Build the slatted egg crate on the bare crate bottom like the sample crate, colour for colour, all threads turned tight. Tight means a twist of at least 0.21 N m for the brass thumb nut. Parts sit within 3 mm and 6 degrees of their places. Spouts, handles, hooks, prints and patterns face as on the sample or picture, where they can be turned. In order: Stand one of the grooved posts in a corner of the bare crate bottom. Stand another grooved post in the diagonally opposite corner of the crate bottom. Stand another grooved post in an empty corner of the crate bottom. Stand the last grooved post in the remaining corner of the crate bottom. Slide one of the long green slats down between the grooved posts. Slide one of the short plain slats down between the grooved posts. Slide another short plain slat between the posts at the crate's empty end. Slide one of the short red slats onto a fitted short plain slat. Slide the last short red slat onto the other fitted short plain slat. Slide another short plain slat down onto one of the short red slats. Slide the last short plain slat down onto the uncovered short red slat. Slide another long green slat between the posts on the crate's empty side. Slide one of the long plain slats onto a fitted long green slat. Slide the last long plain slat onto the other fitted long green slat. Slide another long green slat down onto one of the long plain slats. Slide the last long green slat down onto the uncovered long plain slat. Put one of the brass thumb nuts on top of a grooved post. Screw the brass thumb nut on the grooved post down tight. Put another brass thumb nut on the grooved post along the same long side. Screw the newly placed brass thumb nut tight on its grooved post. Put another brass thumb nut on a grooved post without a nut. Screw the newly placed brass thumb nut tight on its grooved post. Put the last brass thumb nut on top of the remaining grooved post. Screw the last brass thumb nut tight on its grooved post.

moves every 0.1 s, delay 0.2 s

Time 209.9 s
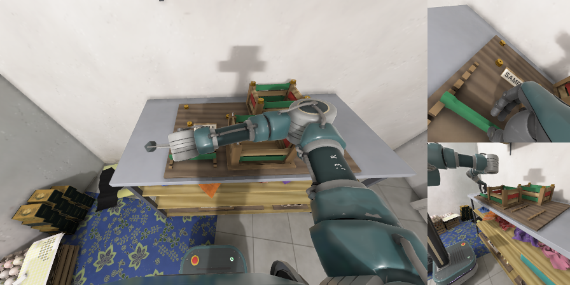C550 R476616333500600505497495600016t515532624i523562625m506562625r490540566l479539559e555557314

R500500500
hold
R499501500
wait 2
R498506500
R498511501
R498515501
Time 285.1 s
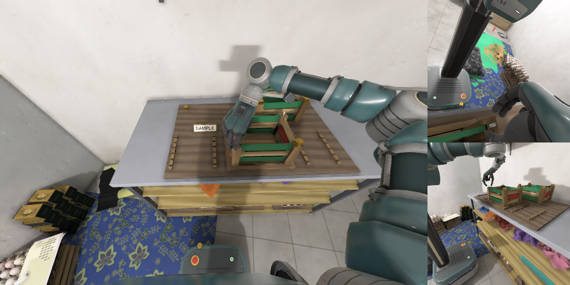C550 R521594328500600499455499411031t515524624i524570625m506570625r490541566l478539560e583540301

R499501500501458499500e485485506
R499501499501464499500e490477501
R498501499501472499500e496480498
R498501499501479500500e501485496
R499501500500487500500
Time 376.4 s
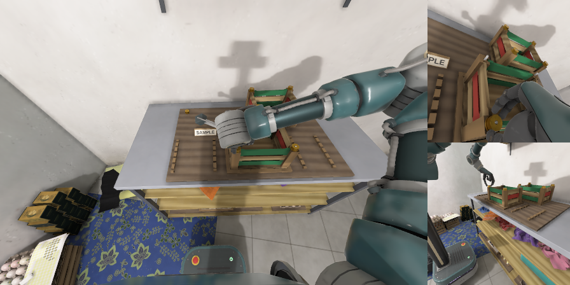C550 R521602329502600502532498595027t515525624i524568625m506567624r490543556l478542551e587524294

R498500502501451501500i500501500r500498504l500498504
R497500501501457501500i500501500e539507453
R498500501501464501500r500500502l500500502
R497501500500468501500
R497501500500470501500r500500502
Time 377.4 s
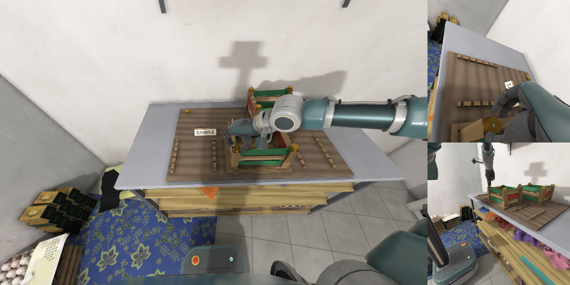C550 R521602329498600501411498545031t516523624i524569625m506569625r490541564l479540558e605532277

R499502498500455499500m501501500
R499502498500450499500r500500501l501500501
R499501499500448499500r500500501
R499501500500447499500e478509525
R498501500500447499500e474502525
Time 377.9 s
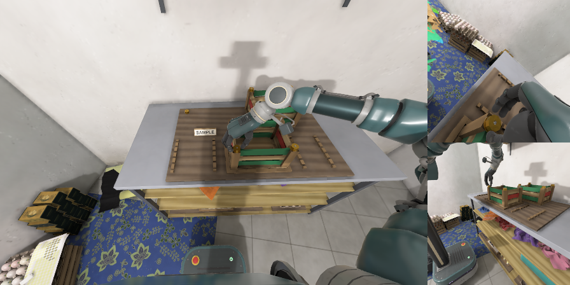C550 R521602329500600500405500467030t515524624i524569625m507569625r490540565l479540559e597542289

R498501499500447499500
R498502499500448499500e474497519
R499502500500450499500
R499501500501454499500e481495511
R499502499501461499500
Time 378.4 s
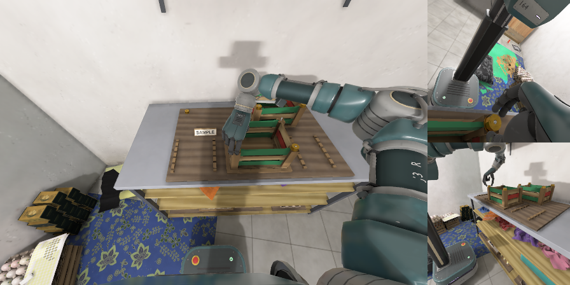C551 R521603329500600499473499404030t515524624i524569625m507570625r490540566l479540559e579541304

R499501499501468499500e494491502
R499501499501476499500e498486499
R499500500501485499500
R498501500500493500500
R499501500500498500500
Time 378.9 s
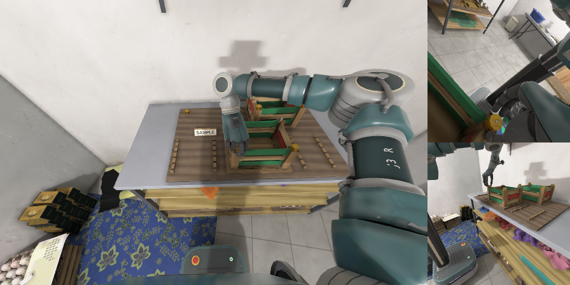C550 R522603329501600500533500406030t515524624i524569625m507570625r490540566l479540559e569536308

hold
hold
R499501499t500504500i500495500m500496500
hold
Rt500504500i500495500
R499501499500501500500t500504500i500495500m500496500
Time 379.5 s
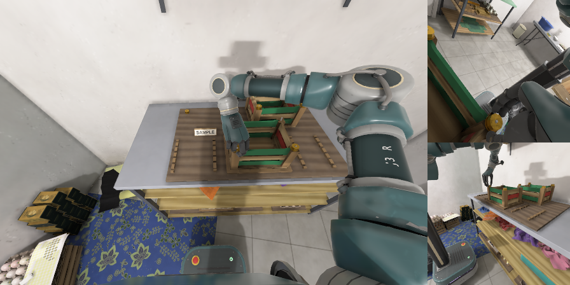C550 R522603329501600500537500407026t515526624i524567625m507568625r490540566l479540559e569536308

R499501499500507500500t500499500i500499500m500496500
R499501499500514500500
R499501500500522500500t501505499i499497499m499500500
R499500500500528500500t502515496i499493498m499497498r500500498l500500498e527503487
R499500500500536500500i499493498r500500497
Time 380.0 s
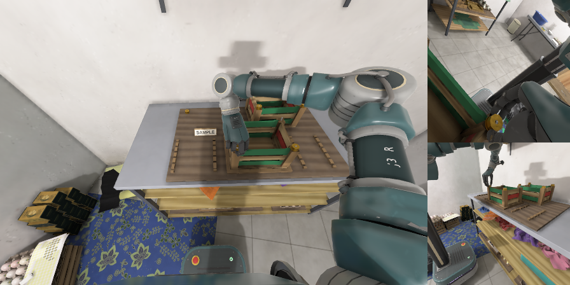C550 R522603329501600500523500403022t514526624i524564626m507564625r490540566l479540559e572538307

R499500499500542500500t502515496i499492498m500494497l501500497e538502478
R498499499500547500500m500492497r500500497
R498499499501550500500r500500497l501500498e547503467
R498500499501552501500l500500498
R498499499500553501500t502514496r500500497l500500498e546502459
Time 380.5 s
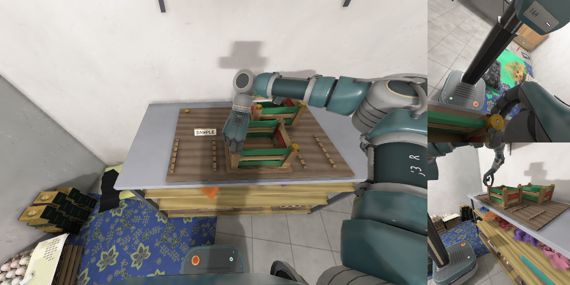C551 R522603329502600499450500413018t515530624i524563625m506564625r490540562l479540556e587538298

R498499499500552501500l500500498
R497499499500552501500t502515495i498492497r500501497l500501498e537496456
R497499499500551501500t502518495i498491497m499491497l500501498
R497499500500548501500t502517495m500492497l500501498e525490462
R497499500500542501500t503519494m500491496r500501499
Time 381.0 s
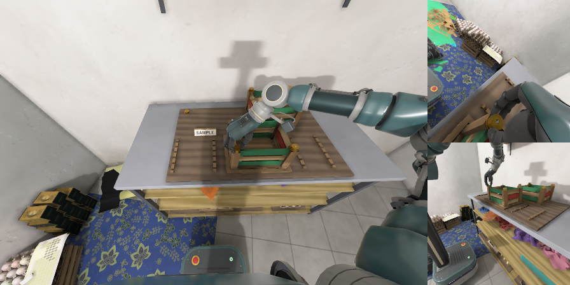C550 R521603328500600500400500492018t514530624i524562625m506564625r490540558l479540553e602534282

R497499501500536500500t503521493i498489497m500490496l500501499
R497499501500532500500r500501499e514502479
R497499501501531499500i498489496r499501499e516516482
R498500501501533499500i498490496r499501499e518527484
R499500501500535500500e514529488
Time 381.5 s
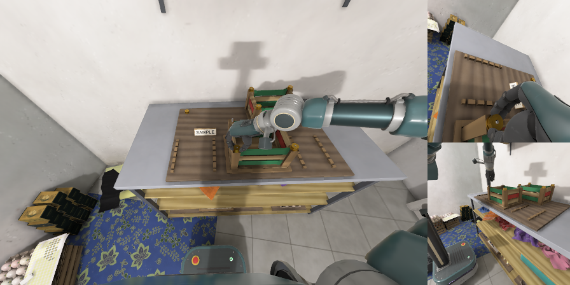C550 R521603329499600501418499558018t514530624i524561626m507564625r490542557l478542551e605529276

R500499501500537500500
R500500501500541499500
R499500500500544499500
R499501500499548499500
R499500499499551499500
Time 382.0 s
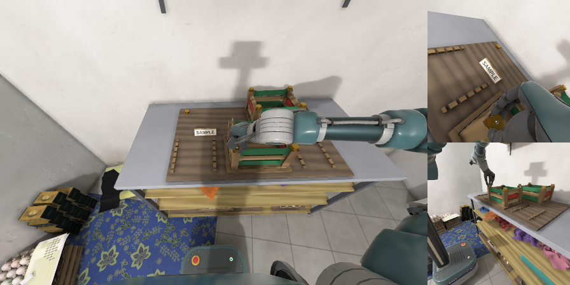C550 R521603329500600502474498596018t514530624i524562625m507564625r490542556l478542551e600535285

R499500500499551499500e476498523
R499500500500549499500t503518494i499491497m499491496r500501499
R499500499500543499500t502516495i499493498m499493497e485501512
R499500499499536500500t503518494i499492497m499491496e490493505
R499500499499528500500t502514496i498494498m500493497e497484499
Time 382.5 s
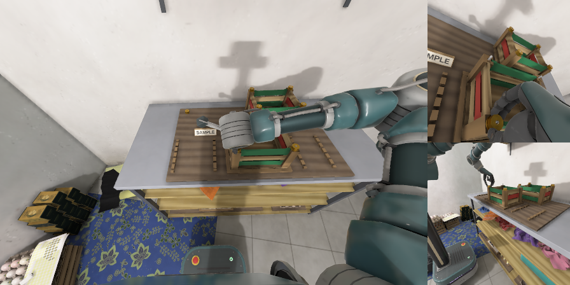C550 R521603329501600501559498581018t514530624i524561625m506564625r490543556l478542551e580534303

R499500499500520500500e500486496
R499500499500511500500
R499500499500504500500i499493498
hold
Rt502517495i499492498m500492497
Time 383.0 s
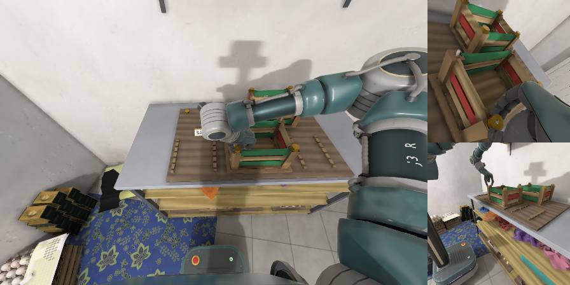C551 R522603329501600501585499553018t515530624i523562625m506564625r490543556l478542551e572529306

R499500499t502514496i499493498m500493497
Rt501505499i499497499m500497499
R499499499t500499500i500501500m500501500
R499499499500493500500t500499500i500502500
R499499499500485499500t500499500i500502500m500502500
R499499498500475499500t500498500i500502500m500503500e534495479
R498499499501466499500t499497500i500504500m500504500
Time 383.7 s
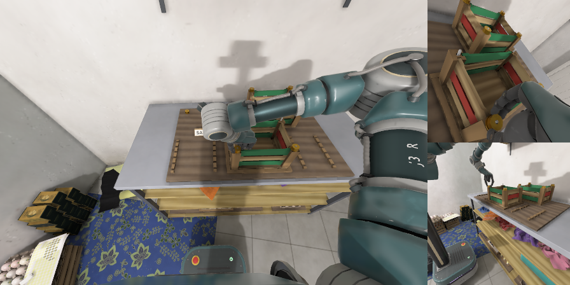C550 R522602329501600501579499561023t515527624i524564625m507565625r490543556l478542551e574528305

R499500499501459500500t499496500
R499500499500454500500t500498500i500503500r500499501l500499501e560505456
R499500500501451500500r500499502
R498499501501450500500r500498506l501498505e560513444
R498500501501451501500r500499504l501499503
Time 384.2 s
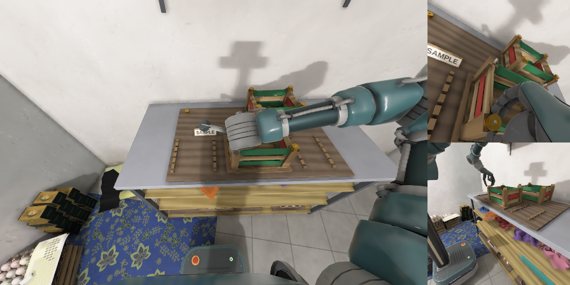C550 R522602329501600502514498599030t515524624i524569626m507569625r490542557l478541552e591527292

R497499502501453501500i500501500r500497505l500500504e544513448
R497500502501459501500r500498504l500499504e531505458
R497500501501465501500
R497501500500468501500l501499503
R498501499500470500500r500501501
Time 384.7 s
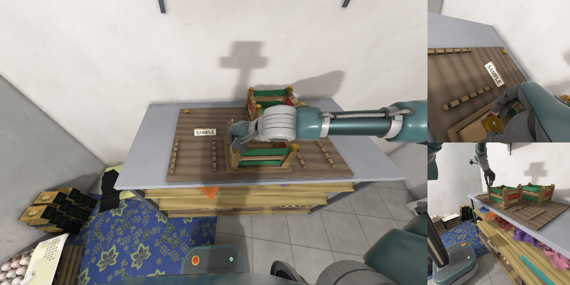C550 R521602329500600502438498578031t515524624i524570626m507569625r490539564l478539558e604528277

R498501499500470500500r500501501e514519485
R498501498500470500500r500501501e515531488
R498502497500468500500r500501501e513537492
R499502497500463499500
R499502498499459498500
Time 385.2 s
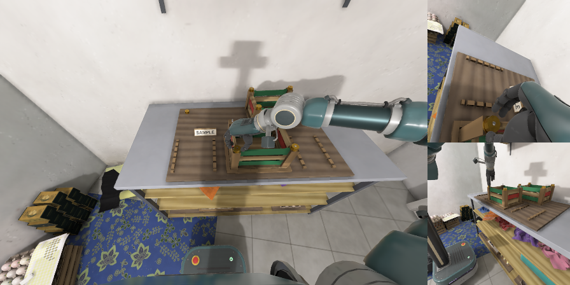C550 R521602329499600501406499533031t515524624i524570626m507569625r490540565l479539559e606536277

R498502499500462498500
R498502499500468499500
R499502499500475499500
R499501499500482499500
R499501499500490500500
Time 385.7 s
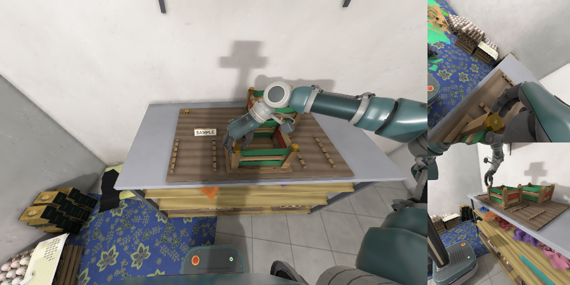C550 R522603329501600500404501471031t515524624i524570626m507569625r490540566l479539559e600541287

hold
hold
R498500499500500499500
Rt500503500i500496500m500498500
R498501499t500505500i500494500m500495500
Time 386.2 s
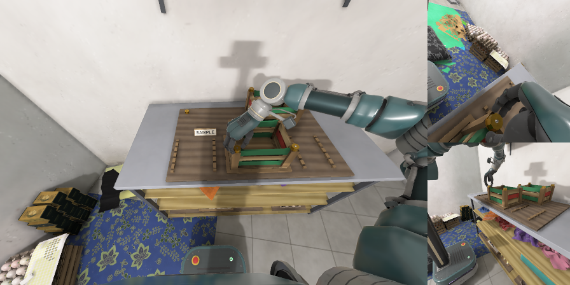C550 R522603329501600500407501463031t515524624i524570626m507569625r490540566l479539559e598542288

R498501498t500505500
Rt500505500i500494500m500495500
R499500499500501500500t500500499i499498500m499500500
R499500499500506500500t501508498i499496499m499497499r500500499l500500499
R499501499500512500500t502517495i498493497m499493497r500500497l500500497
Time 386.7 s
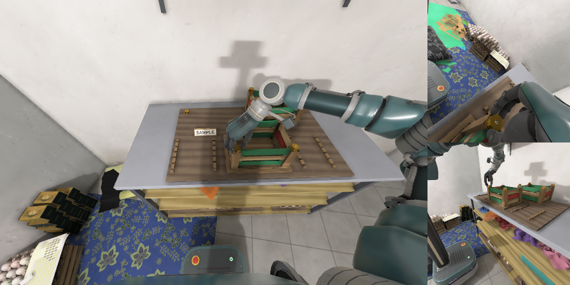C550 R522603328501600500407501463021t515528625i524563626m507565626r490540566l479539559e599542288

R498501499501518500500l501500497
R498500499501523500500i499492497m500492497r500500497l501501497e519498475
R498500499500528500500i499492498r500500497l501501497
R498500500500531500500
R498500500500531500500r500500497l500500498
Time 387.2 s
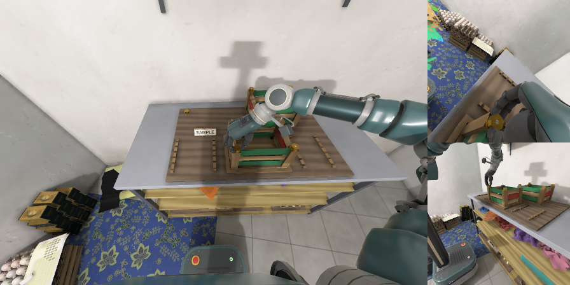C550 R522603328501600500400501499018t515530624i524562625m506564625r490540562l479540556e603539282

R498500499500528500500t502516495m500492497r500501497l500500498
R498501499500522500500
R498501500500516499500
R498501500500509499500i498491497m500491497r500501498l500501498e509501485
hold
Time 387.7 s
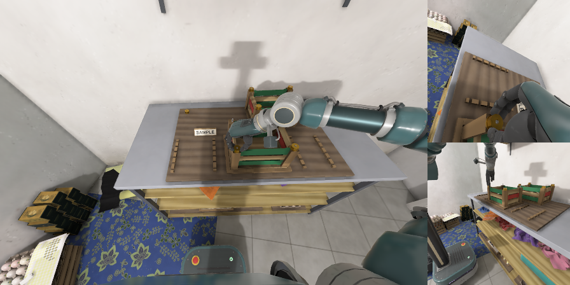C550 R522603329501600500409501542018t515530624i524563625m506564625r490541558l479540553e607537277

Rt502518494i498490497m500490496
Rt502521493i498489497r499501499l500501499
Rt502516495i498492497m500492497l500501500
Rt500505499i499497499m500497499r500501500
R498501499500499500500t500499500i500501500m500501500r501499501l500499500
R498500499500494500500t500499500i500501500
R498499500500487500500t500498500i500502500m500502500
R498500499500481500500t500498500i500502500m500502500
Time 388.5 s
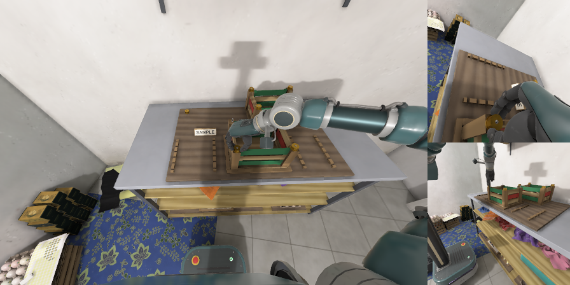C550 R522603329501600500410501543021t515529624i524563626m507565625r491542557l478541551e607536277

R498500499500479500500t500496500i500504500m500504500
R498502499499481500500m500503500
R498502499499485499500t500498500i500504500r500499502l500500503
R499501498500492499500r499499502l501499503
R499501498i499501500r499499506l501499506
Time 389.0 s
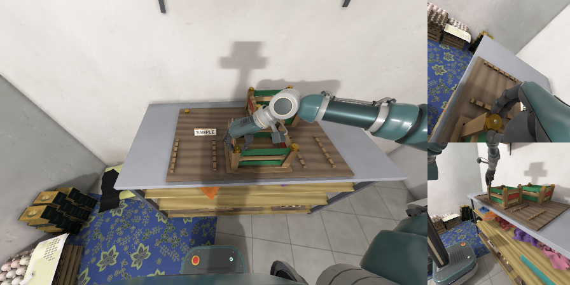C550 R522603329501600500401501512029t515524624i524568626m507569625r491541557l478541551e604539281

Rr499500504l500500504
R498501500500500500500r500500503l500500503
Rr500500502l500500502
R498500499r500500502
Rt500502500i500497500m500497500r500500503l501499502
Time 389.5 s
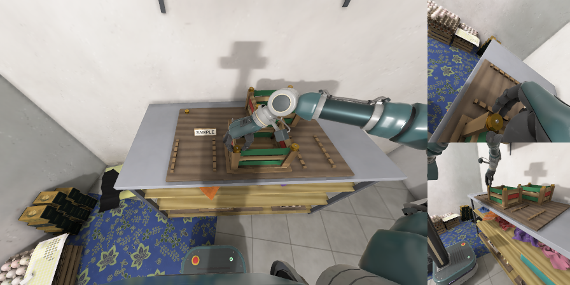C550 R522603329501600500400501507030t515524624i524570626m507569625r490540563l478540557e604539281

R498500499t500508500i500491500m500492500
R497501499t500512500i500488500m500488500
Rt501509498i500495498m499496498r500500499
R498501499500501500500t502521492i498492496m499492495r500500497l500501498
R498501499500506500500t504534484i497487493m499487492l501500497e510500485
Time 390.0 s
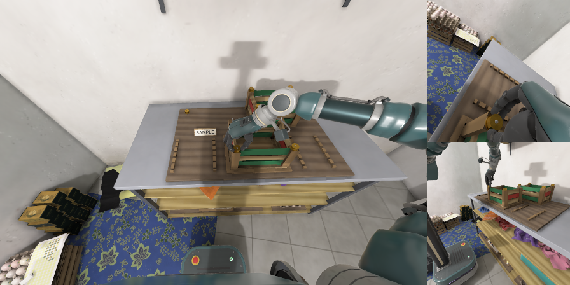C550 R521603329501600500400501507020t515528625i524563626m507563626r490540566l479539559e604539281

R497500499500512500500t504535484i498485494m499486493r500500497l501500497
R497499499500519500500t504534485i498484494m499484493r500500497l501501497
R497499500501525500500t503530488i498486496l501501497
R497500500501530500500t504531487r500500497
R497500500500533500500t504529488m500484493r500501497l500500498
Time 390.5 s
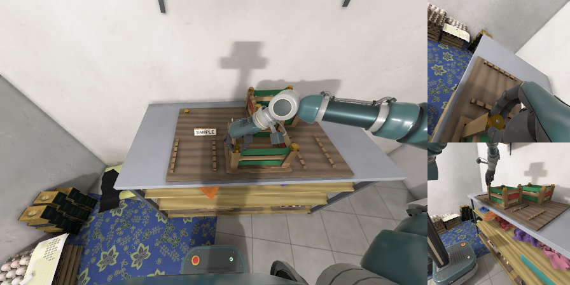C550 R521603328501600500404501529017t515531623i524562624m506564625r490540561l479540555e606536278

R498500501500533500500t505533485i498485494m500483492l500500498
R498500501500530499500r500501498
R498500500500525499500r500501498l500501499
R499500500500519499500i497487495m499482492l500501499
R499500500500512499500
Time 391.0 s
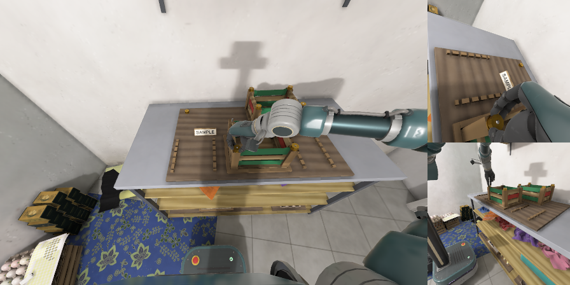C550 R521603329501600500434500575016t513531623i525560624m507565625r490541558l479540552e606535278

Rt508533485r499501499l500501499
hold
hold
R499500501500507500500t510533485m498481491r500501499
R499500501500514500500
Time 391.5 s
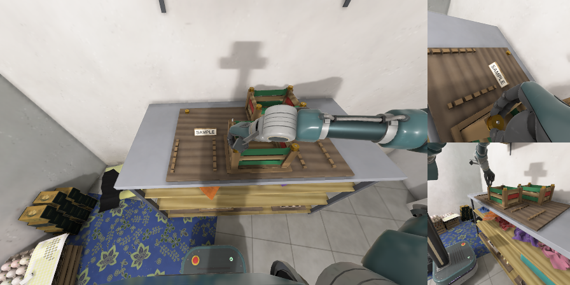C550 R521603328501600501445500584016t511531623i524560624m507565625r490542556l478542551e605535279

R499500500500522499500e505501494
R499500500500528499500
R499500500500529499500t511533485
R500500500499526499500
R500500500499521499500
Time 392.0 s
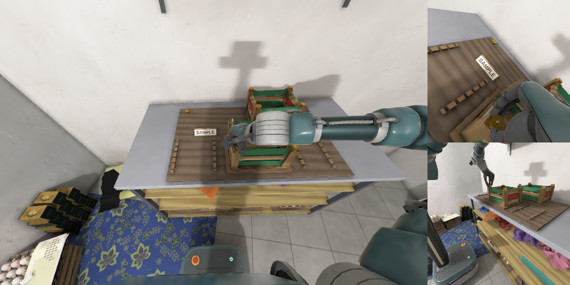C550 R521603328500600501476499597016t511531623i524560624m508565625r490543556l478542551e600534285

R500500500499517499500
R500500500500510499500t513533485m497479490
hold
Rt515533485
hold
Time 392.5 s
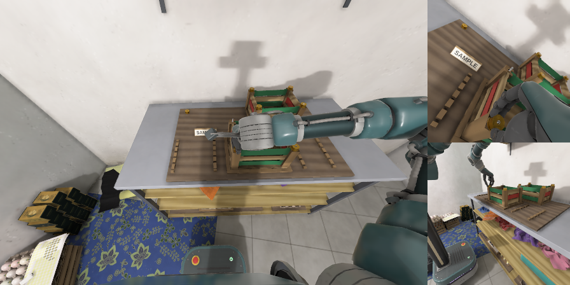C550 R521603328501600501504499600016t510532623i525559624m506566625r490543556l478542551e595534291

R501500500t512525490i497491496m501485493
Rt504509498i499497499m501495498
Rt499499500i500501500m500501500
Rt500499500i500501500m500502500
Rt500498500i500502500m500503500
Rt500499500m500503500
Rt501494500i500505500m500506500r500499501l500499501
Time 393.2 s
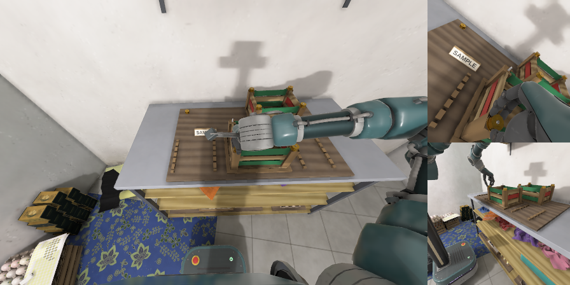C550 R521603329501600501504499600020t510529624i526562625m504566625r490543556l478542551e595534291

Rt503491500i499510500m501507500r500499502
Rt504493500i498511500m502504500r500498506l501498505
Ri498506500m502501500r500499504l501499504
Rt502500501r500499503
Rr500498503l501498503
